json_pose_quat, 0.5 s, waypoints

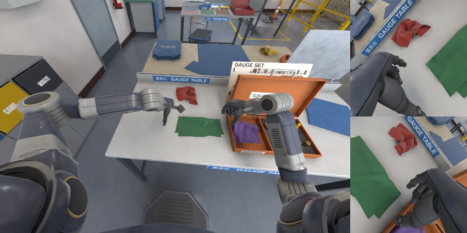R 509 -232 113, 0 1 -100, 91 42 0, 47, tips 15 9 126, 19 88 128, 5 54 110, -11 58 113, -26 65 107. L 506 76 104, 0 0 -100, -97 23 0, 72, tips 15 12 123, 15 -105 124, 6 -44 75, -10 -40 66, -22 -39 60. Base. Head 5 52. Camera 109 6 607, 61 5 -79, 9 -100 0
{"right": {"position": [0.509, -0.232, 0.113], "rotation": [0.003, -0.539, -0.842, -0.002], "gripper": 0.047, "thumb": [0.015, 0.009, 0.126], "index": [0.019, 0.088, 0.128], "middle": [0.005, 0.054, 0.110], "ring": [-0.011, 0.058, 0.113], "little": [-0.026, 0.065, 0.107]}, "left": {"position": [0.506, 0.076, 0.104], "rotation": [0.001, 0.622, -0.783, -0.002], "gripper": 0.072, "thumb": [0.015, 0.012, 0.123], "index": [0.015, -0.105, 0.124], "middle": [0.006, -0.044, 0.075], "ring": [-0.010, -0.040, 0.066], "little": [-0.022, -0.039, 0.060]}, "base": [0.000, 0.000, 0.000], "head": [0.088, 0.908]}

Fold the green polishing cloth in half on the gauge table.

{"right": {"gripper": 0.072, "thumb": [0.015, -0.012, 0.123], "index": [0.015, 0.106, 0.124], "middle": [0.006, 0.044, 0.075], "ring": [-0.010, 0.040, 0.066], "little": [-0.021, 0.038, 0.062]}, "left": {"thumb": [0.015, 0.013, 0.122], "index": [0.016, -0.105, 0.124], "middle": [0.006, -0.044, 0.074], "ring": [-0.010, -0.041, 0.066], "little": [-0.021, -0.039, 0.060]}}
